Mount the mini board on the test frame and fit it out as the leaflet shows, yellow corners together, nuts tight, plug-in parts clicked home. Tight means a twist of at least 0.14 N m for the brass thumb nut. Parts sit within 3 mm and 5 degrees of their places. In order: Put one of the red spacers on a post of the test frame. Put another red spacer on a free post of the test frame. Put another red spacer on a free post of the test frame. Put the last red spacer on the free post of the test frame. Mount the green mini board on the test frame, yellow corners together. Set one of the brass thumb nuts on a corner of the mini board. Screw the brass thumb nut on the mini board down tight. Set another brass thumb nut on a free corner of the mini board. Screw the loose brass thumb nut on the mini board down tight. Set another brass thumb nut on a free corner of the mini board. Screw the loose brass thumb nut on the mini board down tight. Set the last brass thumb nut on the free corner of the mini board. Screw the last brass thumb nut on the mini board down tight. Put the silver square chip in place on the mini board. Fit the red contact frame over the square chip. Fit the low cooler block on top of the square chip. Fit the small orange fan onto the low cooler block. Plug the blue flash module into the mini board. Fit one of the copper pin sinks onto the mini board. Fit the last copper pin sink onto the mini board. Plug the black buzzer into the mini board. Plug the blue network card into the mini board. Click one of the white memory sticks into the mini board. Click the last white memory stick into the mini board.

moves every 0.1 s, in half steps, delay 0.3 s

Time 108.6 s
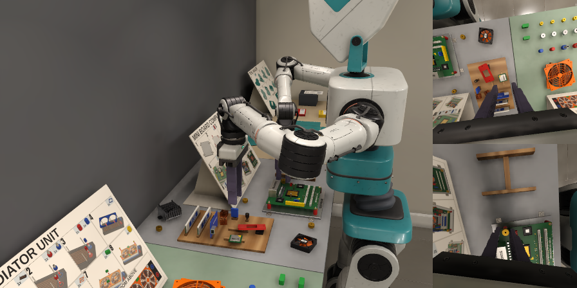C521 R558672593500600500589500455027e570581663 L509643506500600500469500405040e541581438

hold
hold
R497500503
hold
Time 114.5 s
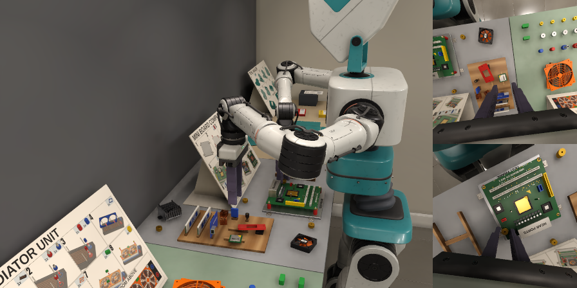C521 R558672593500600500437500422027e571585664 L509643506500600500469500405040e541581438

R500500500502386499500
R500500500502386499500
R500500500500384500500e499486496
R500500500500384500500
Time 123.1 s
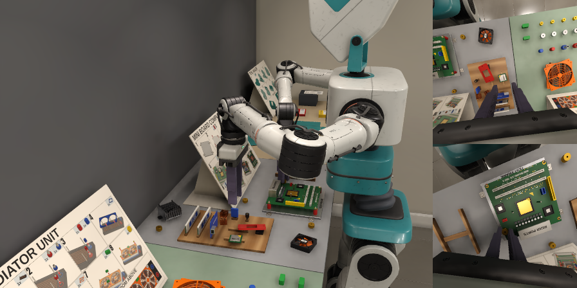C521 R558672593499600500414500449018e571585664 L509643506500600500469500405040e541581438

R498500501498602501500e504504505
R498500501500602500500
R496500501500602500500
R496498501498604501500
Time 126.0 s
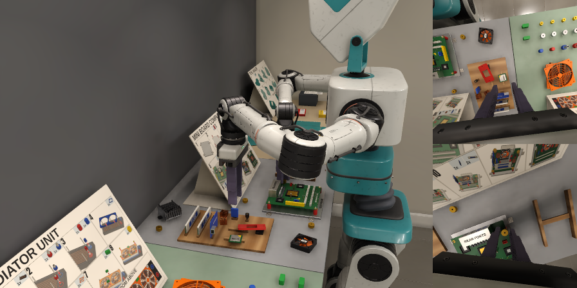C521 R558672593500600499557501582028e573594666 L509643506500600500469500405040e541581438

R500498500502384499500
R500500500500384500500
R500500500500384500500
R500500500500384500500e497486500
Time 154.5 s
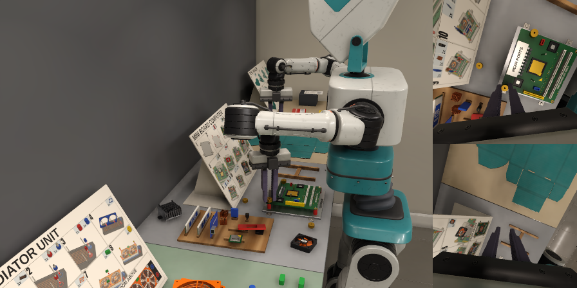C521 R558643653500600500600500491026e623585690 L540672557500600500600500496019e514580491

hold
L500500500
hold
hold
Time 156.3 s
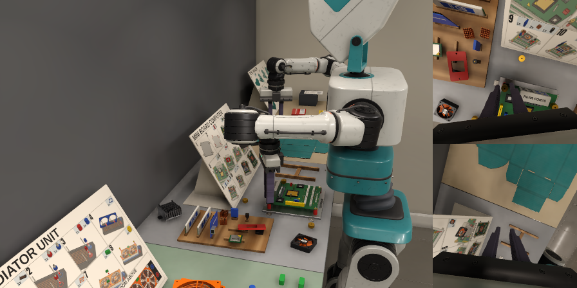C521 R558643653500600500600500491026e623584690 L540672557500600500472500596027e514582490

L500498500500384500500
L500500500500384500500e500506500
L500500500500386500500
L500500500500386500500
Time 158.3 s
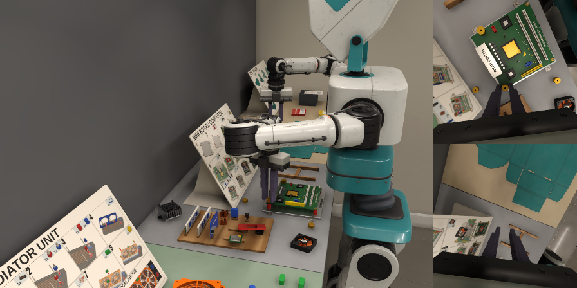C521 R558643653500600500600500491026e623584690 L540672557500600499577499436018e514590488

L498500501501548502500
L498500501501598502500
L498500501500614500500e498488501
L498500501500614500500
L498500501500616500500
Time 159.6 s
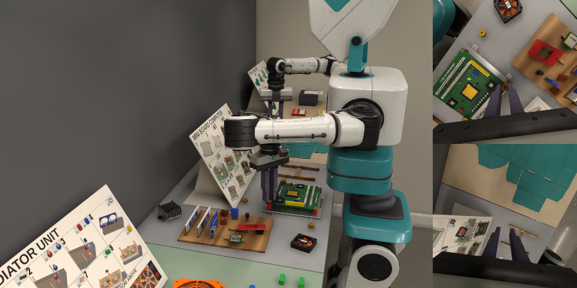C521 R558643653500600500600500491026e623584690 L540672557500600500405500469018e514585489

L497500500500614500500e501490504
L497500500498616501500
L497500500500616503500
L497500500501616502500e500490500
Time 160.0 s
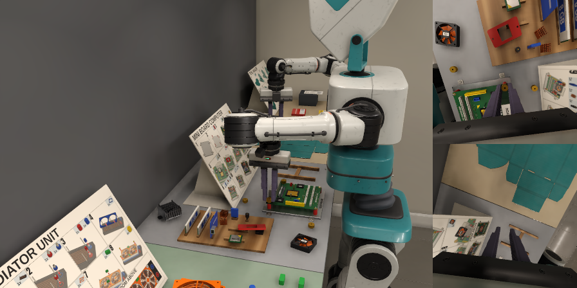C521 R558643653500600500600500491026e623584690 L540672557501600500415500553018e514584489

L497500500501616502500
L496500501501614502500
L496500501500614500500e501488504
L496500501500616500500
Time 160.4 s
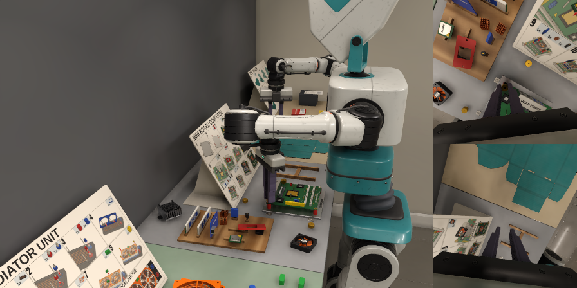C521 R558643653500600500600500491026e623584690 L540672557500600500488500599018e514582490

L496500501501616502500
L496500501501616502500
L496500501501614502500e500490500
L497500503501614502500
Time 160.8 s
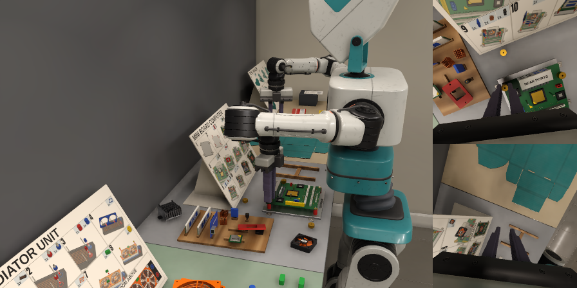C521 R558643653500600500600500491026e623585690 L540672557501600499569500573018e514581491

L497500503501608502510
L497500503500570500509
L497500503500526500500
L497500503501506502500
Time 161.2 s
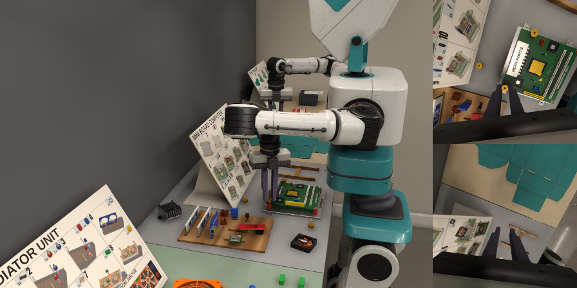C521 R558643653500600500600500491026e623584690 L540672557500600500600500496018e514580491

L500500500
hold
hold
hold
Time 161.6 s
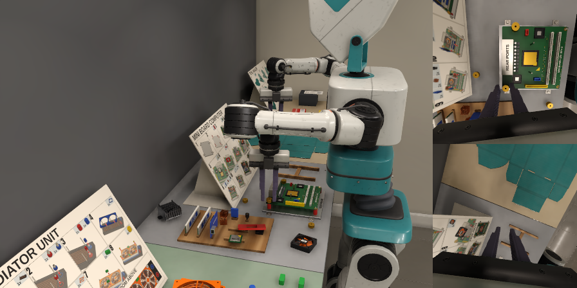C521 R558643654500600500600500491026e623584690 L540672557500600500599500483027e514580491

hold
L500500500500450500500e500498500
L500500500500402500500
L500500500500386500500
L500500500502386499500e500504497
L500500500502386499500
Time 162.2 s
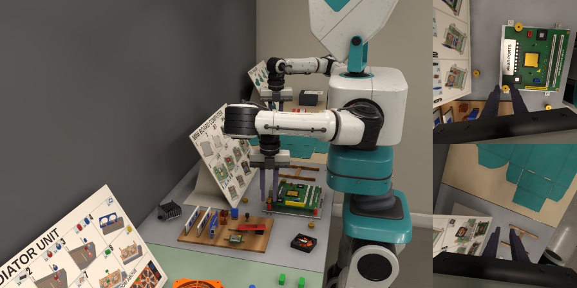C521 R558643653500600500600500491026e623585690 L540672557500600500600500510027e514580491

L500500500500384500500
L500500500500384500500e500504500
L500500500500386500500
L500500500500386500500
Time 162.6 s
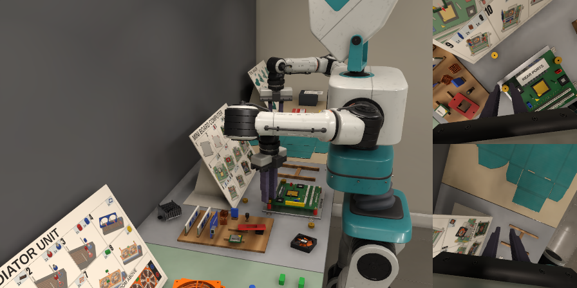C521 R558643653500600500600500491026e623584690 L540672557500600500557500582027e514581490

L500500500500384500500
L500500500499384498500e500502500
L501500502500386500500
L501500502500386500500
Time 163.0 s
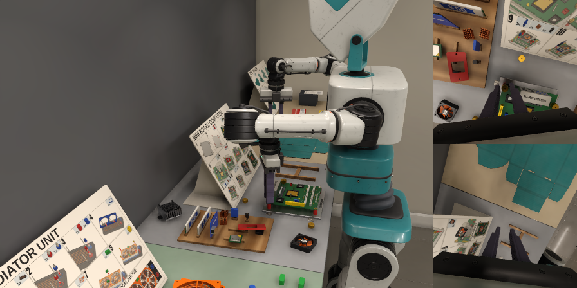C521 R558643653500600500600500491026e623584690 L540672557500600500472500596027e514583489

L502500499500384500500
L499500498499384498500e500502500
L500500500499386498500
L500500500500386500500
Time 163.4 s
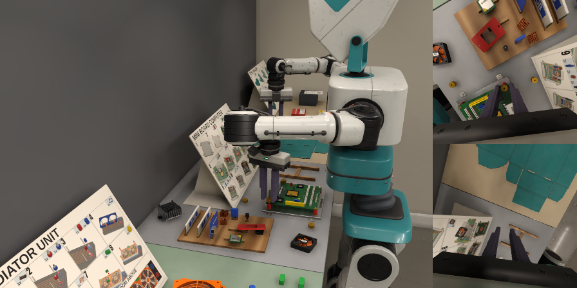C521 R558643654500600500600500491026e623584690 L540672557500600500408500540027e514585489

L500500500500384500500
L500500500500384500500e500506500
L500500500500386500500
L500500500500386500500
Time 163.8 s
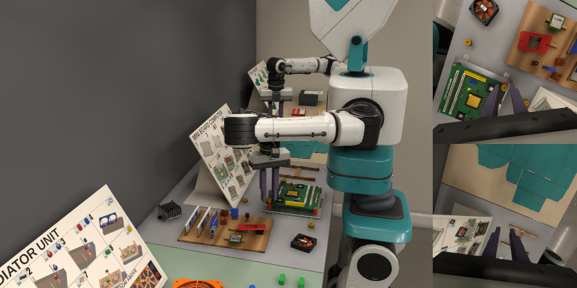C521 R558643654500600500600500491026e623584690 L540672557500600500411500455027e514586489

L500502500500384500500e499512496
L500500500500384500500
L500500500500386500500e499504498
L500500500500386500500
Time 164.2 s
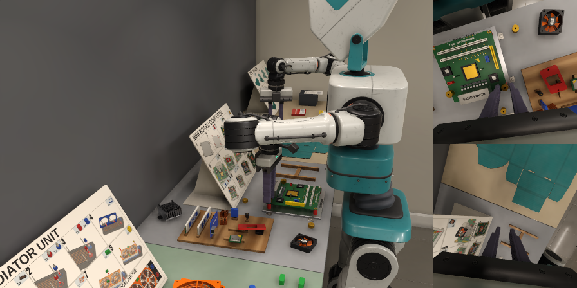C521 R558643653500600500600500491026e623584690 L540672557500600500478500402027e514588488

L500500500500392500487
L500500500500432500500
L500500500500474500500
hold
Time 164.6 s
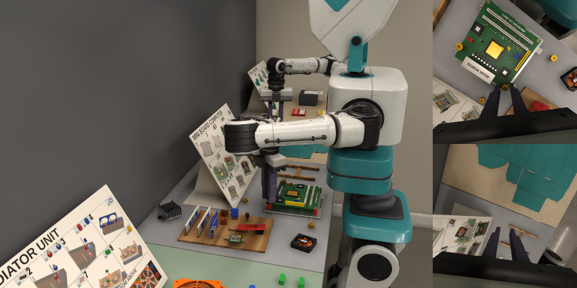C521 R558643653500600500600500491026e623584690 L540672557500600500560500420027e514590488

hold
hold
hold
L498500501500546500500
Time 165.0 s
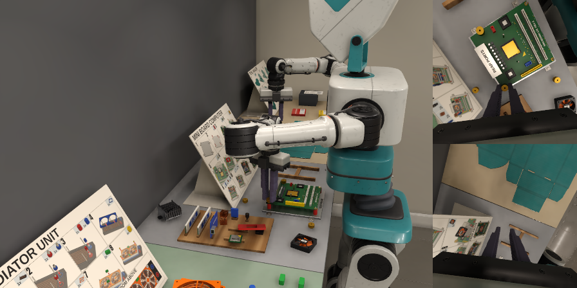C521 R558643653500600500600500491026e623584690 L540672557500600500576500435019e514591488

L498500501500590500500e498486501
L498500501500604500500
L498500501500606500500
L498500501502608499500
L498500501502608499500e500484500
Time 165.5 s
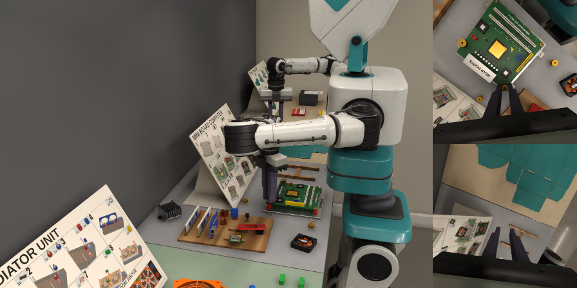C521 R558643653500600500600500491026e623584690 L540672557500600499532499405018e514589488

L498500501501606502500
L498500501501606502500
L500498500500606500500
L499498498500606500500
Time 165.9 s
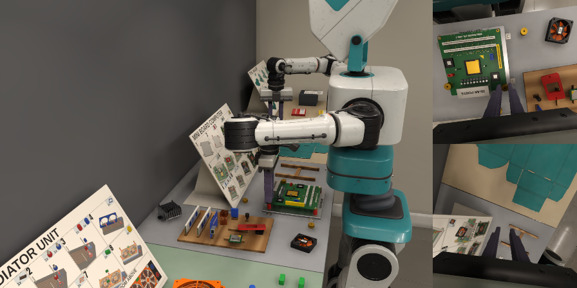C521 R558643653500600500600500491026e623584690 L540672557500600500453500412018e514586489

L499498498501608502500e501488502
L497498500501608502500
L497498500500606500500
L497498500498606501500
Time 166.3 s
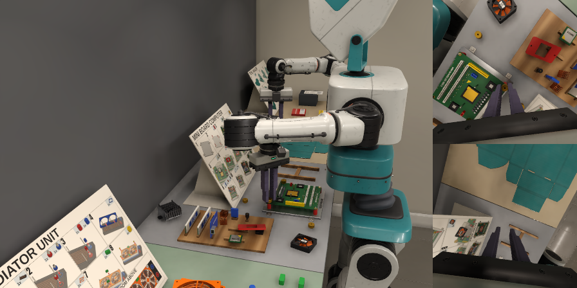C521 R558643654500600500600500491026e623584690 L540672557500600500403501474018e514585489

L497498500500606503500e500490503
L497498500501608502500
L497498500501608502500e500490500
L497498500501606502500
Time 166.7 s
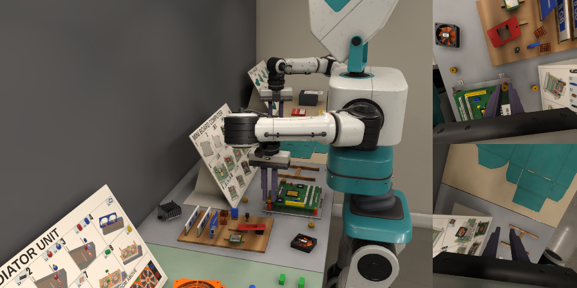C521 R558643653500600500600500491026e623585690 L540672557501600500415501553018e514584490

L497498500501606502500
L497498500500606500500e501488504
L496498501501606502500
L496498501501608502500
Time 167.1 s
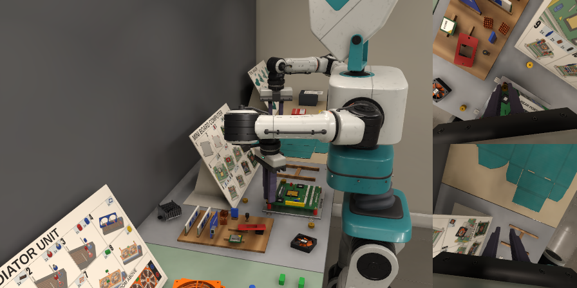C521 R558643653500600500600500491026e623584690 L540672557501600500480500598018e514583490

L496498501501608502500
L496498501501606502500e501490502
L496498501501606502500
L497498503501608502500
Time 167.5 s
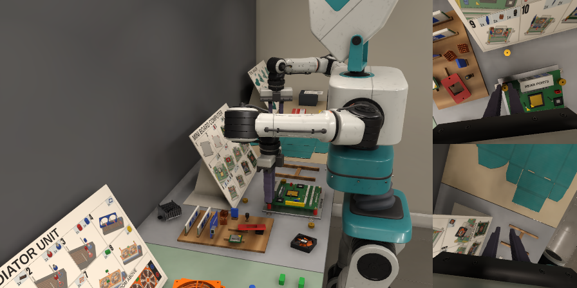C521 R558643653500600500600500491026e623584690 L540672557501600500558500581018e514581490

L497498503501608502500e501488504
L497498503501600502510
L497498503501564502509
L498498501501524502500
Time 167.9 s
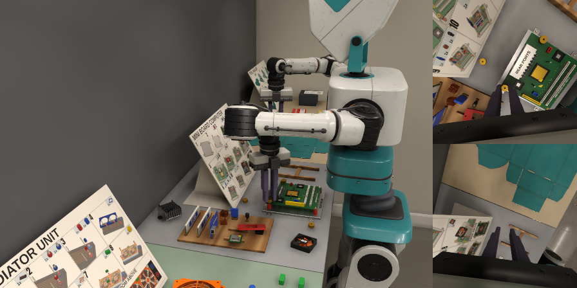C521 R558643653500600500600500491026e623585690 L540672557501600500599500513018e514579491

hold
L498498501500500500500
hold
hold
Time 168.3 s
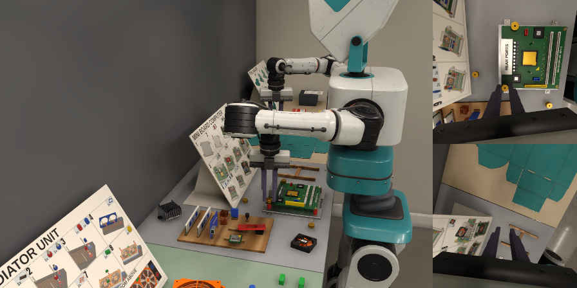C521 R558643653500600500600500491026e623585690 L540672557500600500599500484027e514579491

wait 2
L500500500500454500500
L500500500500406500500
L500500500500392500500e499504496
L500500500500392500500
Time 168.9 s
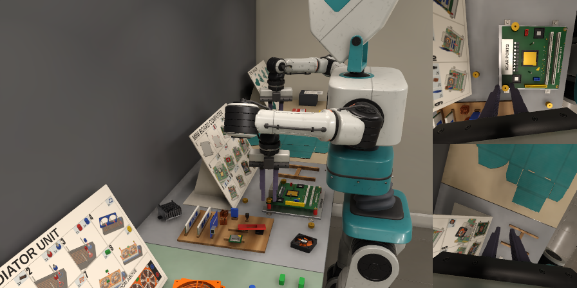C521 R558643653500600500600500491026e623585690 L540672557500600500599500488027e514579491

L500500500500390500500
L500500500500390500500e500502500
L500500500500390500500
L500500500500390500500
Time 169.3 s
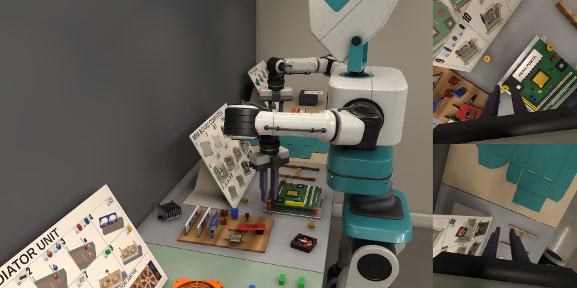C521 R558643653500600500600500491026e623584690 L540672557500600500576500565027e514581490

L500500500500390500500
L500500500498392501500e500504503
L500500500498392501500
L500500500500390500500
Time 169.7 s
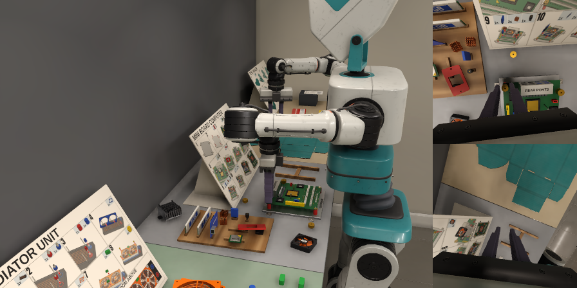C521 R558643653500600500600500491026e623584690 L540672557501600500502500600027e514582490

L500500500500390500500e499506496
L500502500500390500500
L500500500500390500500e500502500
L500500500500390500500
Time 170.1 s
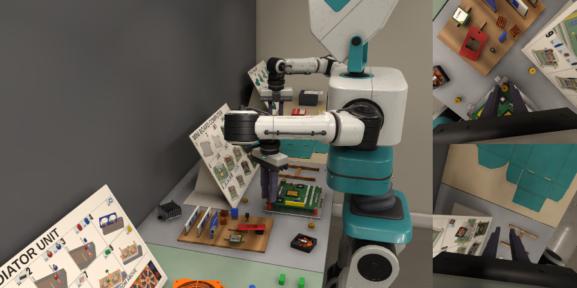C521 R558643654500600500600500491026e623584690 L540672557500600500427500569027e514584489

L500500500500392500500
L500500500500392500500e500506500
L500500500500390500500
L500500500500390500500
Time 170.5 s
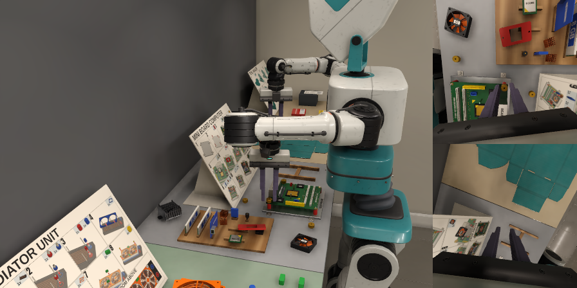C521 R558643653500600500600500491026e623584690 L540672557500600500400500492027e514585489

L500500500500390500500e500506500
L500500500500398500487
L500500500502434499500
L500500500502474499500
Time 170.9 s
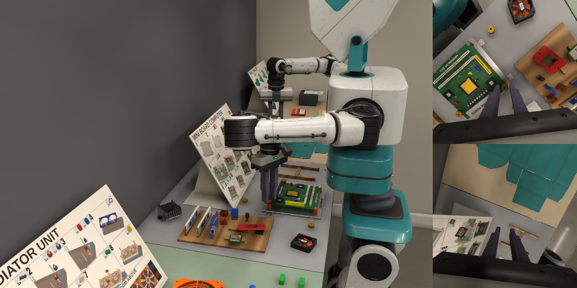C521 R558643653500600500600500491026e623584690 L540672557500600500439500421027e514587489

L500500500
hold
hold
hold
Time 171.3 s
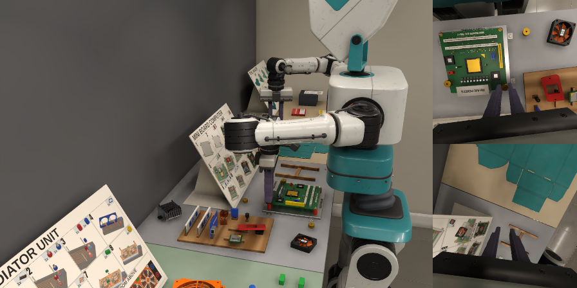C521 R558643653500600500600500491026e623584690 L540672557500600500476500403018e514588488

hold
L500500500500542500490
L500500500500584500500
L500500500500600500500e501488507
L500500500500600500500
L499500498500600500500
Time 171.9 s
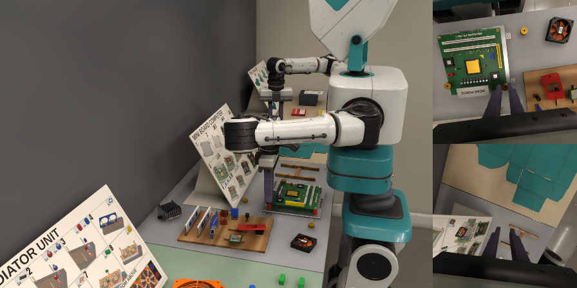C521 R558643654500600500600500491026e623584690 L540672557500600500455500411018e514587488

L499500498500600500500
L499500498500600500500e500486503
L499500498500600500500
L497500497500600500500
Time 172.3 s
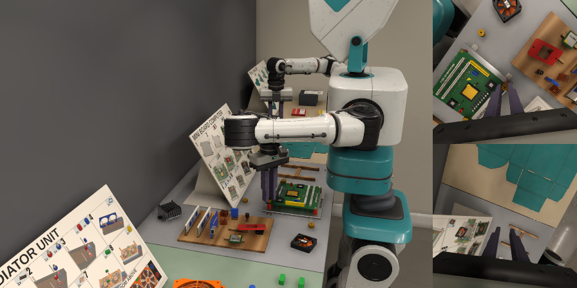C521 R558643654500600500600500491026e623584690 L540672557500600500406500467018e514586489

L497500497501600502500
L496500498501600502500
L496500498500600503500e501488504
L496500498500600503500
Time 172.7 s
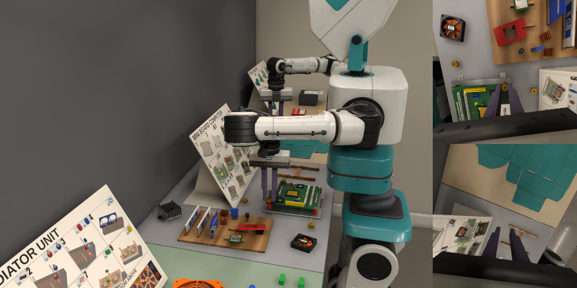C521 R558643654500600500600500491026e623584690 L540672557501600500409501542018e514584489

L496500498500600503500
L494500500501600502500
L494500500501600502500e501490504
L494500500501600502500
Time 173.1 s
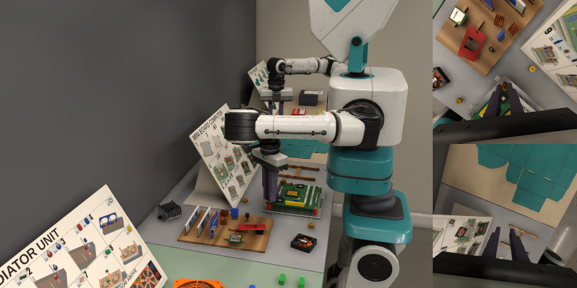C521 R558643654500600500600500491026e623585690 L541672557501600500464500593018e514582490

L496500501501600502500
L494500502501600502500
L494500502501600502500
L494500502501600502500e501490502
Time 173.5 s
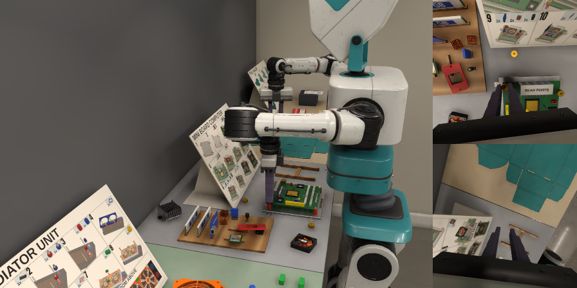C521 R558643653500600500600500491026e623584690 L541672557501600499539500592018e514581491

L495500504503600500500
L495500504503600500500
L497500503503594500510
L497500503503560500500e501492502
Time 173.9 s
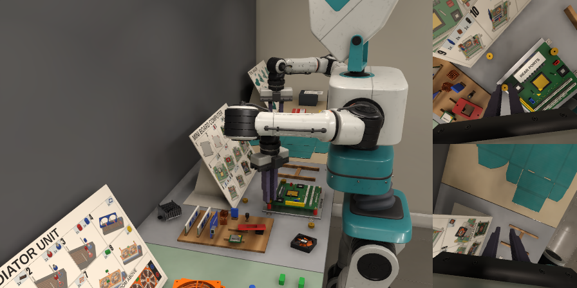C521 R558643653500600500600500491026e623585690 L540672557500600499592500540018e514580491

L498500504502524499500
hold
hold
hold
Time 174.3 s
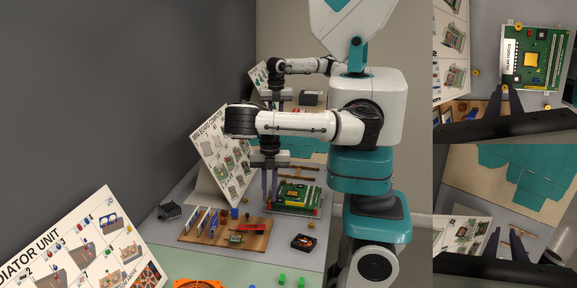C521 R558643653500600500600500491026e623584690 L540672556500600499599500485018e514579491

hold
hold
hold
L500500500500450500500
L500500500498402501500
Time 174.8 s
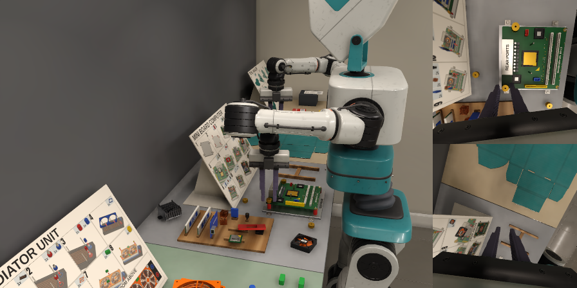C521 R558643653500600500600500491026e623584690 L540672557501600500599499484028e514579491

L499500498498386501500
L499500498500384500500e500502494
L500500500500384500500
L500498500500384500500
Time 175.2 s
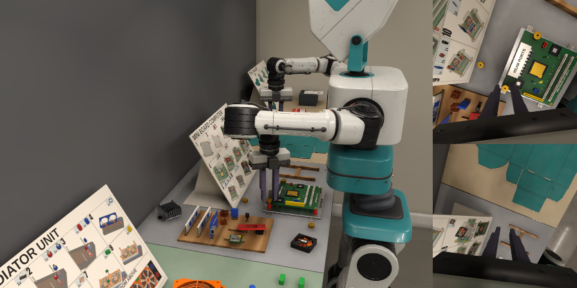C521 R558643653500600500600500491026e623584690 L540672557500600500591500542028e514580491

L500500500500384500500
L500500500500384500500e500504500
L500500500498384501500
L500500500498384501500
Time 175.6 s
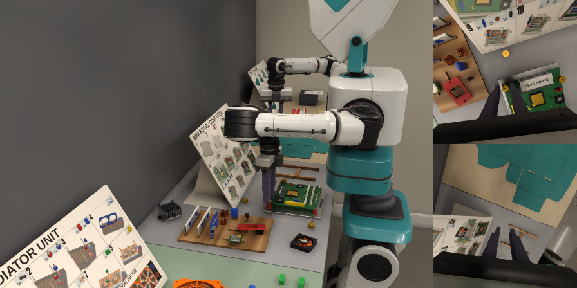C521 R558643653500600500600500491026e623585690 L540672557501600500525500597028e514582490

L500502500500384500500e500506500
L500500500500384500500
L500500500500382500500
L501500502500382500500e499508496
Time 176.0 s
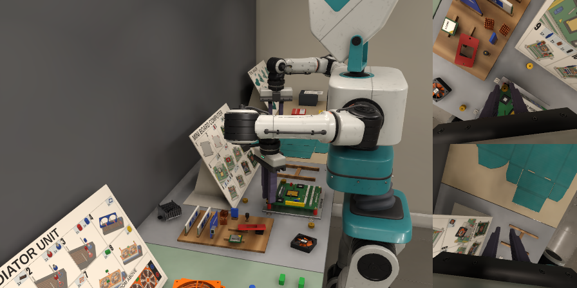C521 R558643653500600500600500491026e623584690 L540672557500600500441500580028e514583490

L500500500500384500500
L500500500500384500500
L500500500500384500500e499504496
L500500500500392500487
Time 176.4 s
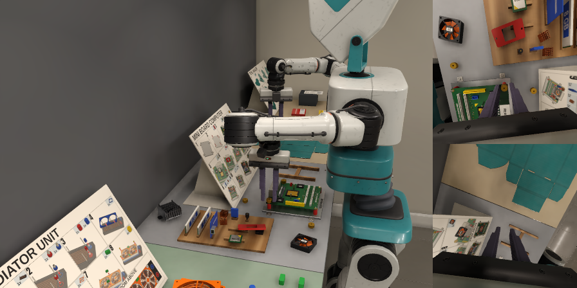C521 R558643653500600500600500491026e623585690 L540672557500600500400500504028e514585489

L500500500500432500500
L500500500500472500500
hold
hold
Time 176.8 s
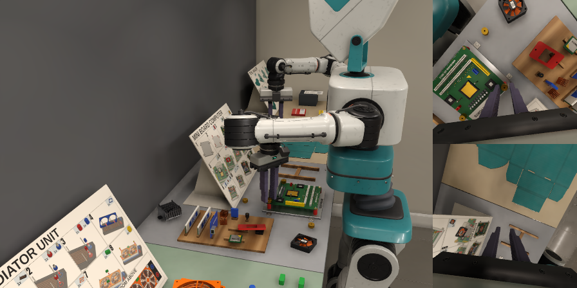C521 R558643653500600500600500491026e623584690 L540672557500600500423500436028e514586489

hold
L499500498500500500496
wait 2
L499500498500546500490
L499500498500590500500e501490504
L499500498500604500500
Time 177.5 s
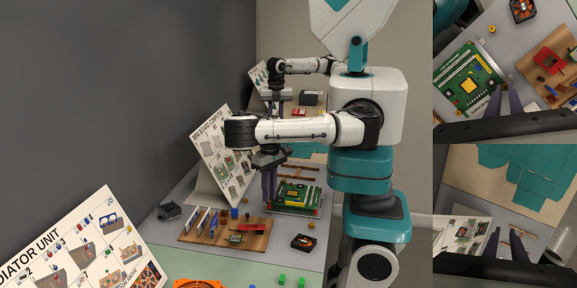C521 R558643654500600500600500491026e623584690 L540672557500600500425500434018e514586489

L499500498500600500500
L499500498500576500500
L497500497500550500500
L497500497500538500500e501492502
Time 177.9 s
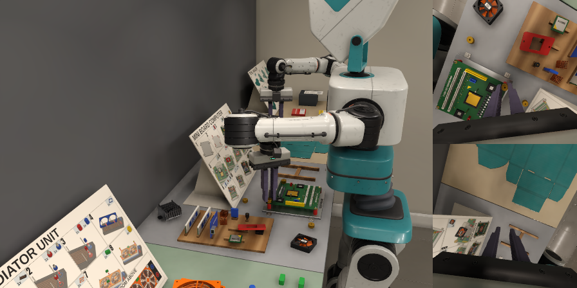C521 R558643654500600500600500491026e623584690 L540672557500600500401500490018e514585489

L497500497498536501500
L496500498498536501500
L496500498498540501500
L496500498498566501500
